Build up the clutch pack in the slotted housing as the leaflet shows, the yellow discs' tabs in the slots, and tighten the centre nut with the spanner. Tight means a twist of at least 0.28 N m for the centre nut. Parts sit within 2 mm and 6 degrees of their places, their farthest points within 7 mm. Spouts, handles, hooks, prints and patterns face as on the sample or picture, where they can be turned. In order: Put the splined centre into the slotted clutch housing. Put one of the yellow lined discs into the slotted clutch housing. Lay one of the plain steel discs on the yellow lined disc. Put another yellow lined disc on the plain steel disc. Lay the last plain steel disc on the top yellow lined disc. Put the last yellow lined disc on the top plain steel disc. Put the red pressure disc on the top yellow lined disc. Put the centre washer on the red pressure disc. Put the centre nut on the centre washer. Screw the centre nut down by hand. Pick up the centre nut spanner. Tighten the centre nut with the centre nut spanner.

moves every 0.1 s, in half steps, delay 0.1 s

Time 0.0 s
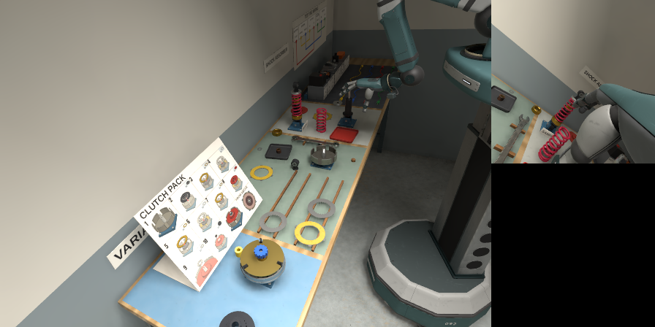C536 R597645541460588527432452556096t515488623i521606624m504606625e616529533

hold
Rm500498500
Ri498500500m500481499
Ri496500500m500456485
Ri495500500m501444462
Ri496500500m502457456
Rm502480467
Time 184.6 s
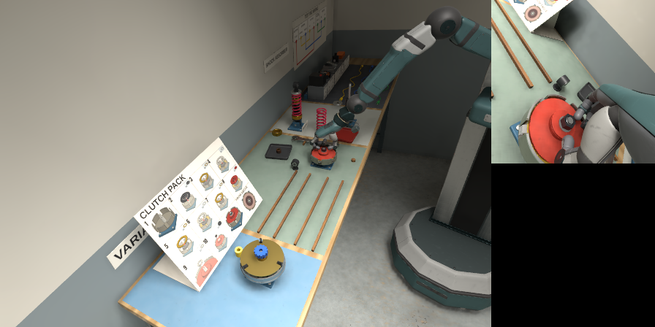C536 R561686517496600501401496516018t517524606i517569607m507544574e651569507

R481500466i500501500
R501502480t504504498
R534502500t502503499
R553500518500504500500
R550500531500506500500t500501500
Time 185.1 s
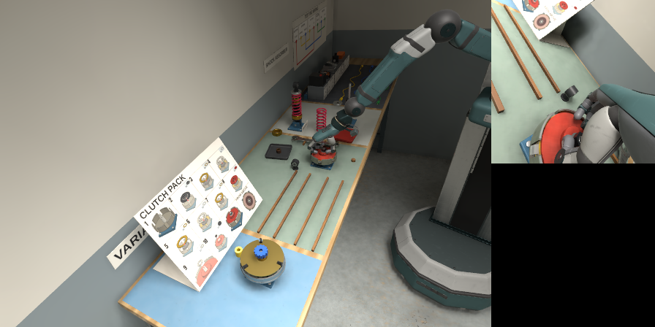C536 R559686511496600501401496512018t517524606i517570607m507544574e650569504

R532500537500508500500t499499500
R516502534
R493502520i500493499
R464502499
R452500483500496500500i500499500
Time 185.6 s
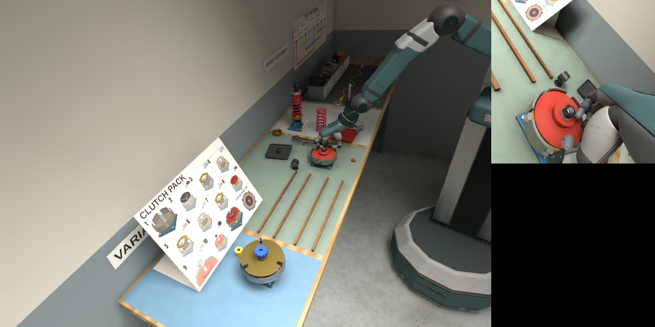C536 R567686519496600501401496517019t517524606i517572608m507544574e652567507

R452500470500494500500
R467500465500494500500
R481500466500494503500i500501500
R501502480t503504498
R536500501500500500500t501503499
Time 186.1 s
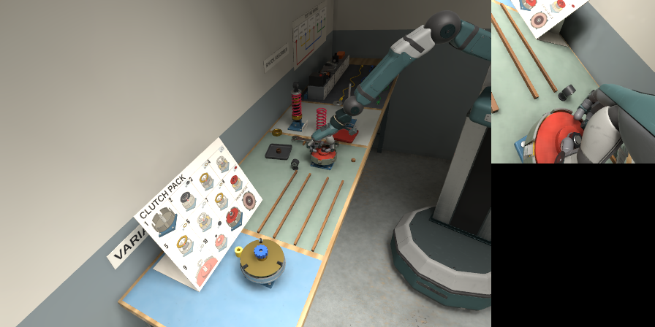C536 R557686512496600501401496512020t516522607i517570607m507544574e649571504

R553500518500504500500
R550500531500508500500
R533500535500508500500t500499500
R516502534500506497500i500496499
R493502520i500493499
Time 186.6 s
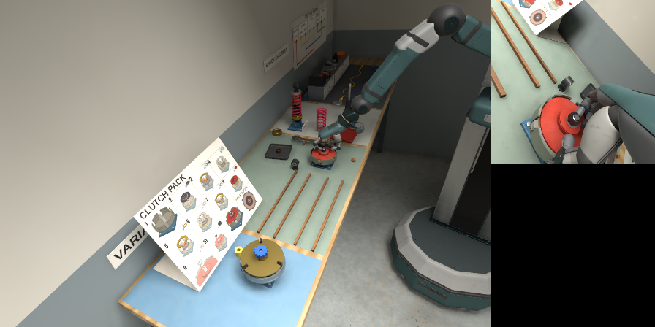C536 R566686515495600501401495515020t517525606i517576608m507544574e653566506

R463502500500500500500i500495499
R450502482500496500500i500499500
R450500469500494500500
R467498465500492500500t500500501
R481500466500494503500i500501500
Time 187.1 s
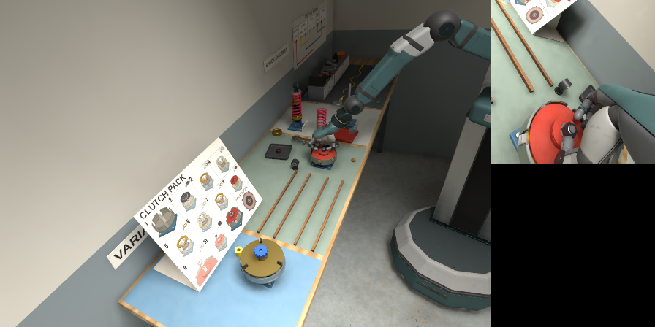C536 R559686516497600501401497514020t515521607i517569607m507544574e650571506

R502502478t504505498
R531504500
R551500520500504500500
R551500532500508500500
R533500535500508500500t499499500
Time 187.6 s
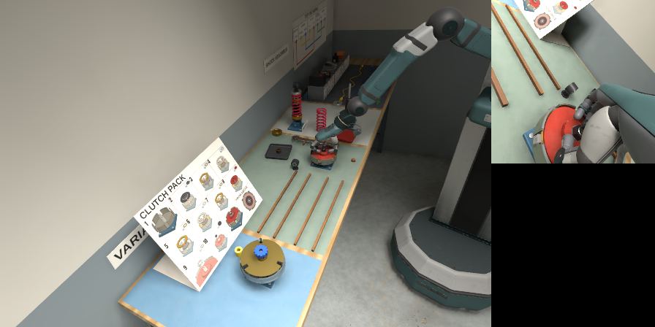C536 R563686513496600501401496513017t518525606i517570607m507544574e651568505

R516502534498506499500i500495499
R492500519i501493498
R465500502500498500500i501495499
R452502483500496500500i500499500
R450500469500494500500
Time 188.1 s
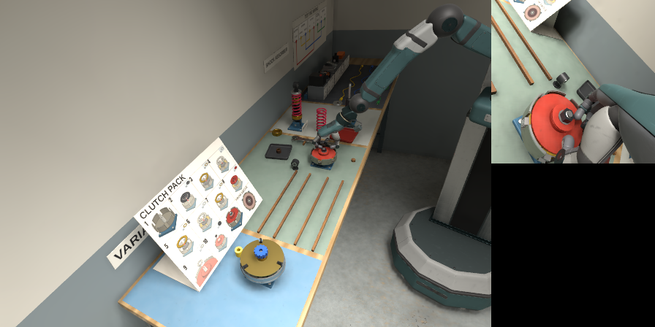C536 R564686519496600501401496517018t517524606i517569607m507544574e652568507

R467498465500492500500
R481500466i500501500
R501502477t505504498
R527504499t504505497
R549500520502504501500t501502499
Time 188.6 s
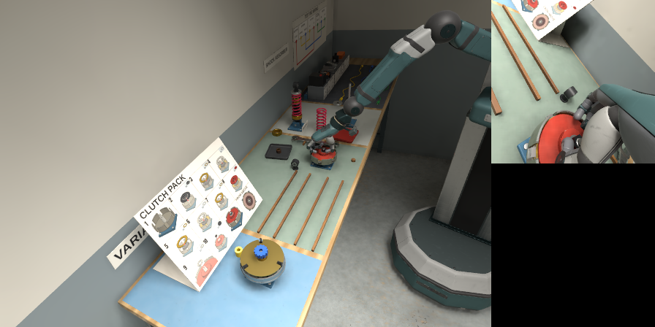C536 R558686512496600501401496512020t516522607i517570607m507544574e650571504

R551500532500506500500
R533500535500508500500t499499501
R517502533
R506502524500504500500i500493499
R498502512500502500500
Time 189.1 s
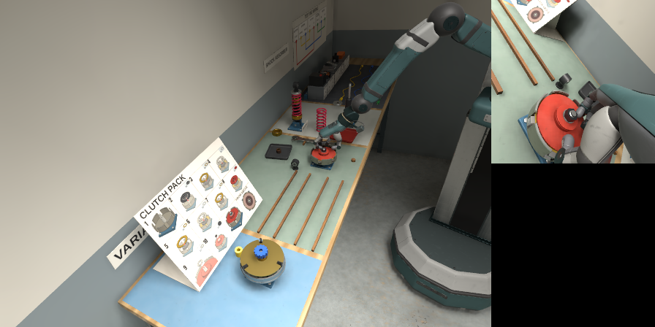C536 R567686518496600501401496516019t517524606i517573608m507544574e653566507

Ri500499500
hold
Ri500501500
R503490500
R504476501
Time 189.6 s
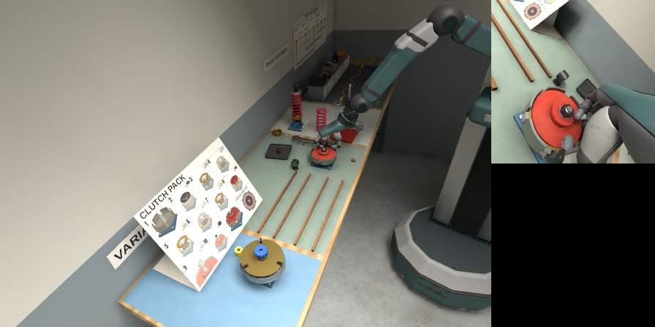C536 R567686520496600501402496517018t517524607i517569608m507544574e653567508

R519466505500502500500
R542462512500504500500
R564458517500506500500
R580454523500508500500
R590452526498508499500
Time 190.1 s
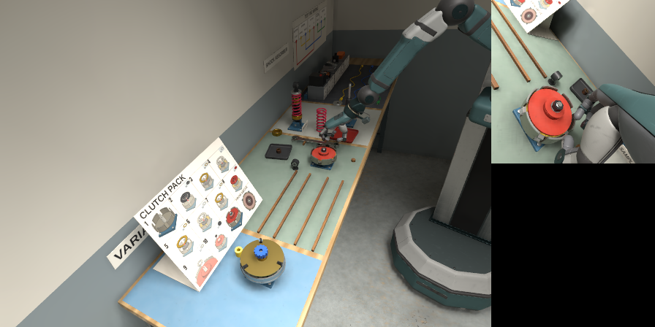C536 R573679521496600501402495519018t517524606i517570607m507544574e660558508

R592450527500510497500
R595450527500510497500
R595450527501510498500
R595450527500512500500
R593450529500512500500
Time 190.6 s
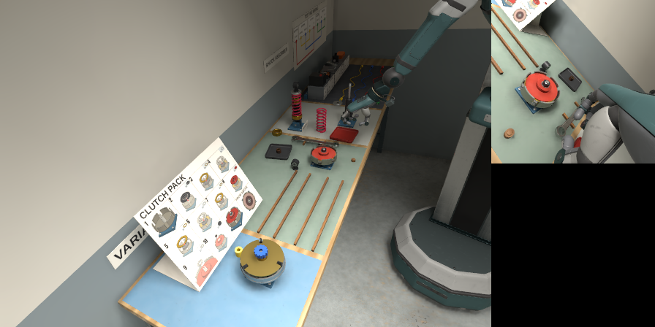C536 R599665528496600502404495528018t517524606i517570607m507544574e678542508

R586454528500512497500
R576460524500512497500
R563466521500510497500
R548476517501508498500
R529484512
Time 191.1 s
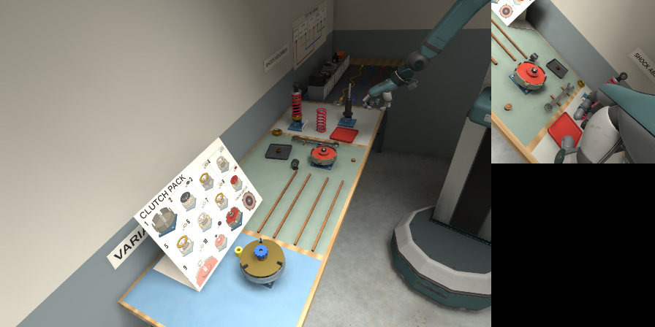C536 R620654534496600502408495538018t517524606i517570607m507544574e699532505

hold
hold
hold
hold
B501500500
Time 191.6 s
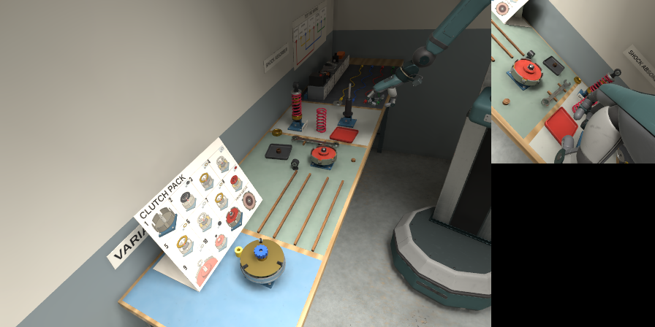C536 R623652535496600502408495540018t517524606i517570607m507544574e703531504

B505500499
B511500498
B518500497
B524500495
B529500494
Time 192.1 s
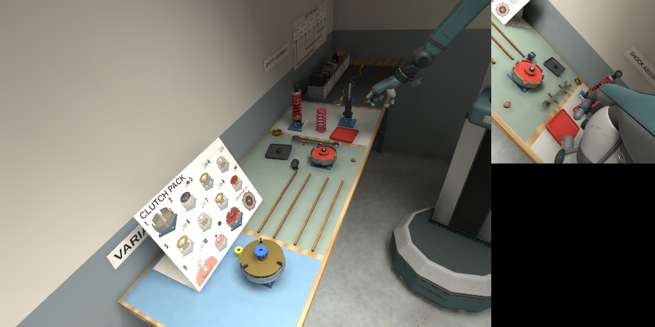C536 R621652533496600502409495540018t517524606i517570607m507544574e700531501

B534500493
B540500493
B545500492
B550500491
B554499490
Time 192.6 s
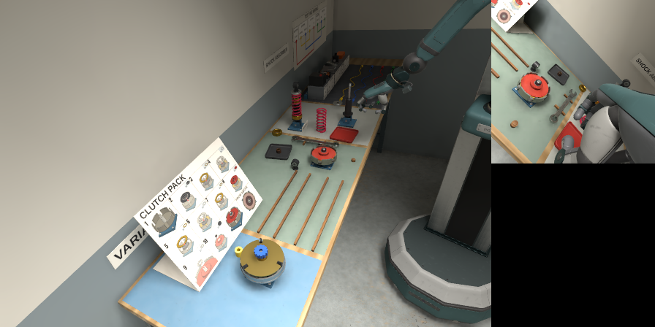C536 R608652522496600503409495542018t517524606i517570607m507544574e687531489

B559499489
B562499490
B566499491
B568499489
B571499489
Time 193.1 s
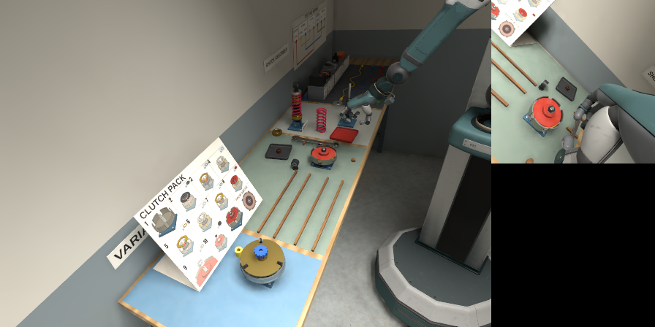C536 R587652505496600503411496546018t517524606i517570607m507544574e664531468

B573499488
B575499488
B576499488
B576499488
B576499487
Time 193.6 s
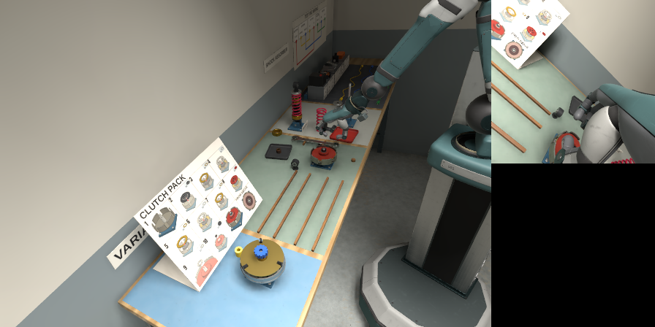C536 R559652484496600503413496550018t517524606i517570607m507544574e635531444

B576499487
B576499488
B574499488
B572499488
R502500501 B570499488
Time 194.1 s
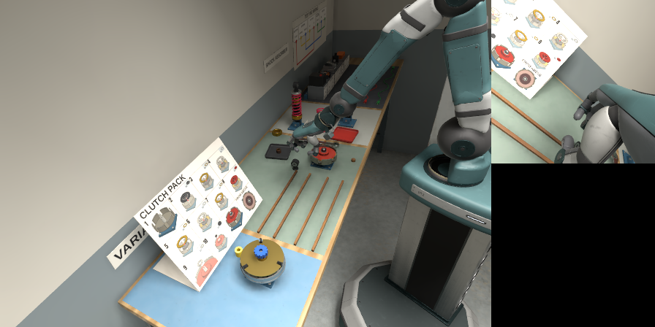C536 R530652464497600503416496554018t517524606i517570607m507544574e604531421

B569499489
B565499490
B561500490
B557500491
B553500490
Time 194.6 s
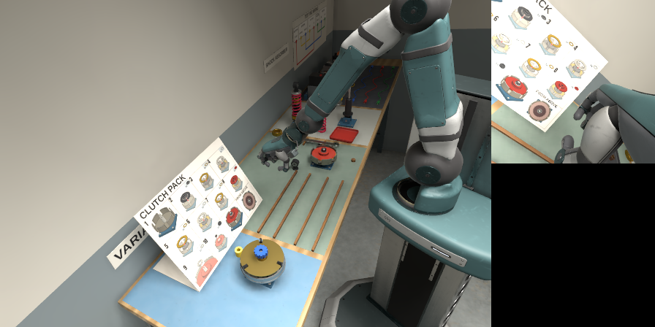C536 R504652448497600503418496557018t517524606i517570607m507544574e576531401

B549499490
B544500492
B539500494
B533500495
B528500494
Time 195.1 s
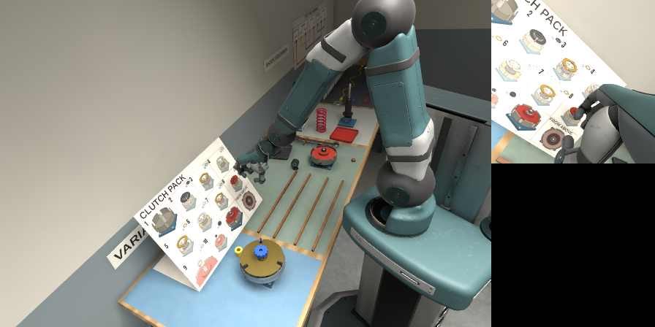C536 R486652438497600503420496559018t517524606i517570607m507544574e555531388

B522500496
B516500497
B510500498
B504500498
B501500494
